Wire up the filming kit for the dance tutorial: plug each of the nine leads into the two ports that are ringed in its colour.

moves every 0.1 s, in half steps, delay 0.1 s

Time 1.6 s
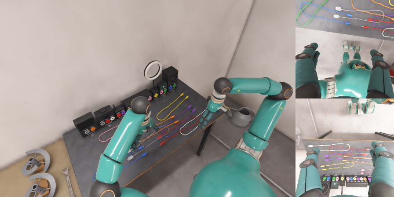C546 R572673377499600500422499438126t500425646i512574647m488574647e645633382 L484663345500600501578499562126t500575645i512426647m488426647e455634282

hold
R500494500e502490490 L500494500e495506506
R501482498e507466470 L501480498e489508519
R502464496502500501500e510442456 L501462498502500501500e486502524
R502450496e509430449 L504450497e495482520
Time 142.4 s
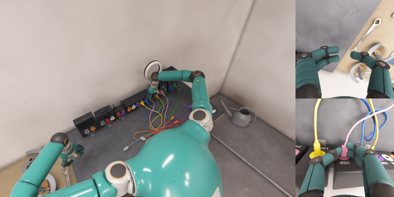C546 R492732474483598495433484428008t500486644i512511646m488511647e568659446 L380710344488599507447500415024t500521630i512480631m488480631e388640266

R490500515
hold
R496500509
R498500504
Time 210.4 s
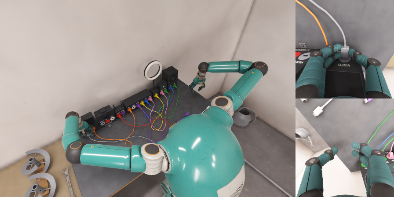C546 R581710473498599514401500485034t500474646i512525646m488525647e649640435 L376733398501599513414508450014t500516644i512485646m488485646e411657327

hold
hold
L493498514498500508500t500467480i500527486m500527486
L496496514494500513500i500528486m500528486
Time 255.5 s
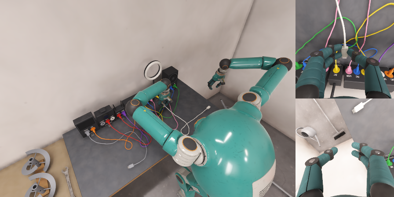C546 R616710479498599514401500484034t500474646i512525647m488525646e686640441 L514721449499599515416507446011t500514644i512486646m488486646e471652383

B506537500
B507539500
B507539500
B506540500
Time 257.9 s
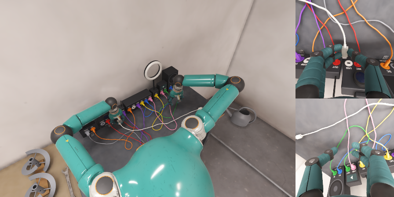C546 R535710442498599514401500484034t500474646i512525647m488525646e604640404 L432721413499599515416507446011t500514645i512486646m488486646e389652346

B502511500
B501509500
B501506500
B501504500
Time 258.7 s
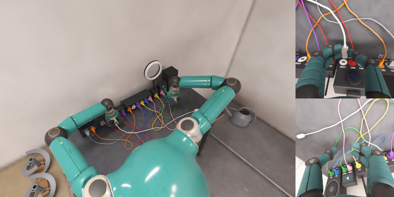C546 R530710440498599514401500485034t500474646i512525647m488525646e598640402 L428721411499599515416507446011t500514645i512486646m488486646e383652344

hold
L497512505
L496526514
L492534523
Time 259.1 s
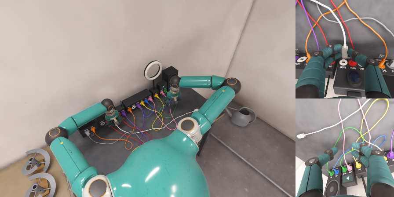C546 R530710440498599514401500485034t500474646i512525647m488525646e598640402 L427722412499599515416507446011t500514645i512486646m488486646e383653344

L487532527
L487522523
L490514515
L493506510
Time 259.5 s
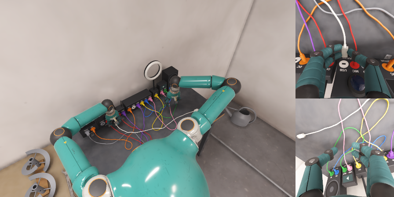C546 R530710440498599514401500485034t500474646i512525647m488525646e598640402 L425728417499599514416507446011t500514645i512486646m488486646e385657346

hold
hold
hold
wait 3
L494502513498500499500
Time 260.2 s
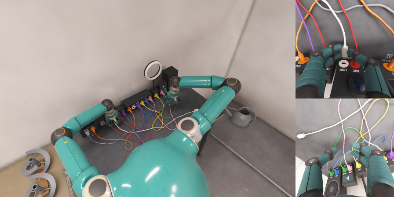C546 R530710440498599514401500485034t500474646i512525647m488525646e598640402 L424729417499599515416507446011t500514645i512486646m488486646e385658347

L488504525497500501500
L488506530497500501500
L488508525
L490512517
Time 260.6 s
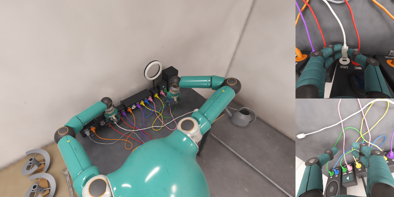C546 R530710440498599514401500485034t500474646i512525647m488525646e598640402 L422730422499599513416506446011t500514645i512486646m488486646e388659349

L492514512
L493510510
L493506510
L493502510
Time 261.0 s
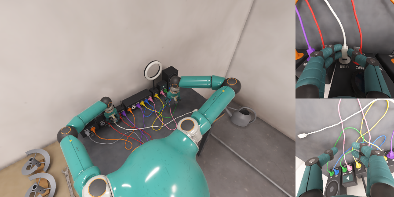C546 R530710440498599514401500485034t500474646i512525647m488525646e598640402 L420732425499599513416506446011t500514645i512486646m488486646e389661350

L496502509
L495500511
L492500512t500478489i500519491m500519491
L490500515t500475487i500522490m500521491
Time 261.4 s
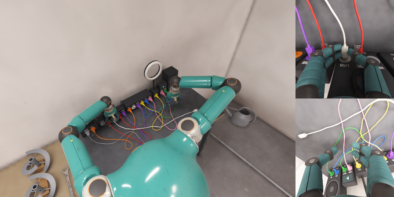C546 R530710440498599514401500485034t500474646i512525647m488525646e598640402 L419732426499599512416506446011t500514645i512486646m488487646e390662351

L490500517t500472484i500524488m500523489
Lt500471483m500523488
Lt500470482
Lm500523489
hold
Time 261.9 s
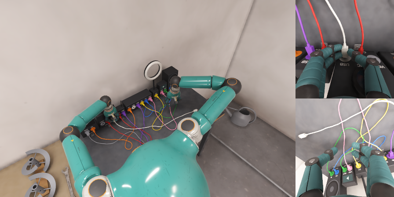C546 R530710440498599514401500484034t500474646i512525647m488525646e598640402 L419732427499599512416506446010t500514645i512486646m488487646e391663352

L491498514t500468480i500526487m500525487
L488498516t500467478i500527486m500526486
L486500520t500466478
L486500520
hold
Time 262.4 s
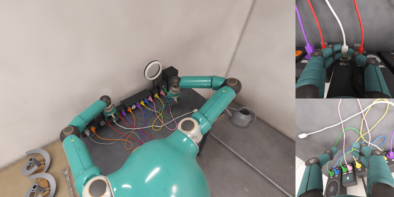C546 R530710440497599514401500485034t500474646i512525647m488525646e598640402 L419732427499599511416506446010t500514644i512486646m488487646e392663352

L490500515
L492500512e500492500
L493500510
hold
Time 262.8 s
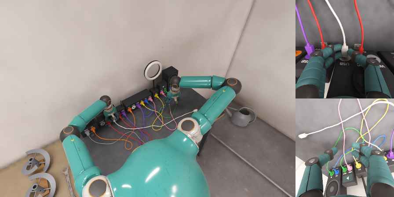C546 R530710440498599514401500485034t500474646i512525647m488525646e598640402 L419732427499599512416506446010t500514644i512486646m488487646e392662352

hold
hold
L492498512504498502500
L491496514504496502500
L491496514504498502500
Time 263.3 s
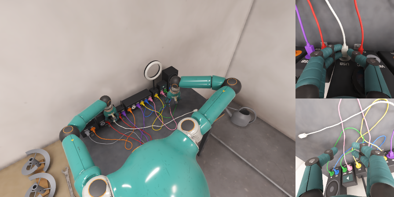C546 R530710440498599514401500485034t500474646i512525647m488525646e598640402 L419732427499599512416506446010t500513644i512486646m488487646e391662352

L490498515
L490502515
L490506515
hold
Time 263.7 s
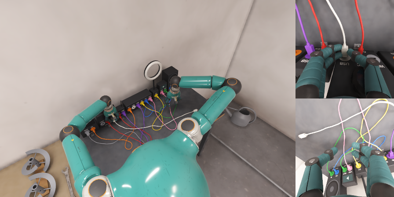C546 R530710440497599514401500484034t500474646i512525647m488525646e598640402 L419732427499599512416506445010t500514644i512486646m488487646e392662352

hold
L491500514
L490498517
hold
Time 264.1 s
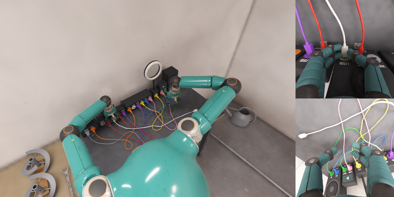C546 R530710440498599514401500485034t500474646i512525647m488525646e598640402 L418733428498599513417506445010t500513644i512486646m488487646e392662352

hold
L492498512
L494498508
L496500509
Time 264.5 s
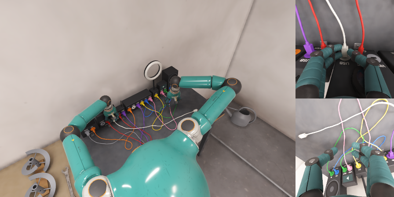C546 R530710440498599514401500485034t500474646i512525647m488525646e598640402 L418733428498599512417506445010t500513644i512486646m488487646e392662352

L496500509
hold
hold
R520508505500510500500t500504499i500497499m500498500 L497500505t500482491i500515494m500514494
R540516508500524500500t500516495i500488497m500489497 L500500500t500499500i500501500m500501500
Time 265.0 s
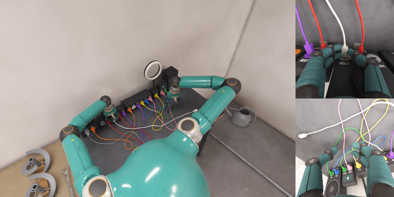C546 R530710440498599514401500485034t500474646i512525647m488525646e598640402 L418733428498599513417506445010t500513644i512486646m488487646e391662352

R563524512499542502500t500505498i500496499m500497499 Lt500502500i500499500m500499500
R578528513499560502500t500516494i500487496m500487496 Lt500502500i500498500m500498500
R583526513499570502500t500494503i500503502m500502502 Lt500503500i500497500m500497500
R578526513501572503500t500494503 L500496500
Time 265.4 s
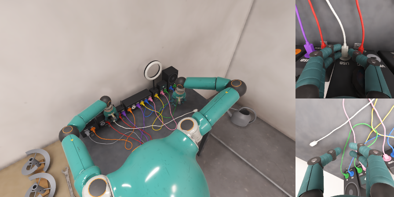C546 R543715442501599514401499515017t500484643i512517645m488518645e603638395 L418732428498599514417506445015t500516645i512484646m488485646e391662352

R574526513501572503500 L503480493m500498500
R574526513501572503500 L502462481t500502500i500497500m500496500
R574526511501572503500i500501500e509498482 L492456465500498500500t500506500i500494500m500493500
R577526510502568501500e510504483 L478462448499496502500t500507500i500494500
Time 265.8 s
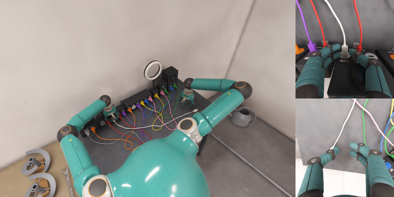C546 R559720445505599512423497564025t500478645i512520647m488520647e606636389 L419728426498599514416506445020t500519645i512481646m488482646e389659350

R573526510502558501500e507500486 L463472429499492502500m500495500e445468443
R566524509502546501500 L448482413497490501500e438472426
R548518507502528501500 L441486401497488501500e436476415
R531512506 L439486396497486501500e439478405
